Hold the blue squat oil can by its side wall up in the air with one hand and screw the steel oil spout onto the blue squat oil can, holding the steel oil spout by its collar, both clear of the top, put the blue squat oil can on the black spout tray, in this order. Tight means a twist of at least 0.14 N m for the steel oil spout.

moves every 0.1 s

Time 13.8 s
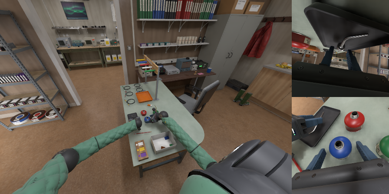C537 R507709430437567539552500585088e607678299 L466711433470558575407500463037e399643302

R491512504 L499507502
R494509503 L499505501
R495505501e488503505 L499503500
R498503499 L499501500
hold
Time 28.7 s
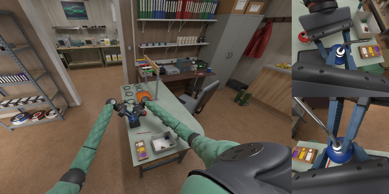C537 R469682406441567454438499578069e590663340 L471672407573569496493500400023e410662286

R502496498499480499500 L499499498501521501500
R501496498499480499500 L498499498501521501500
R501497498500483500500 L498499498501517501500
R501497498500487500500e486487519 L499499498500513501500e499479523
R501497498500493500500 L499499498500507500500
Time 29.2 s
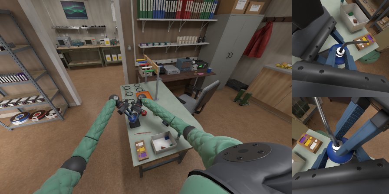C537 R469682405458567439417500556069e583657349 L471672406568569474464501407023e409653296

hold
hold
hold
L500498498
L499498498500500500500
hold
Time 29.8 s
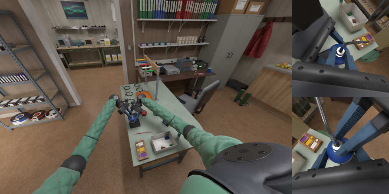C537 R469681405459567438417500556069e583656351 L471672406568569474463501407023e409652297

L499499498
L500498498
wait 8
L500498498500500500510
hold
hold
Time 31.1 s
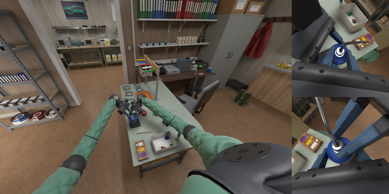C537 R470681405458567438417500556069e583656350 L471672406568569474463501407033e409652297

hold
R499498498500502500500 L499498499500498500500
R499498498500507500500 L499499499500494500500
R499498499500512500500 L499499499500488499500
R499498499500516500500 L500498498500483498500
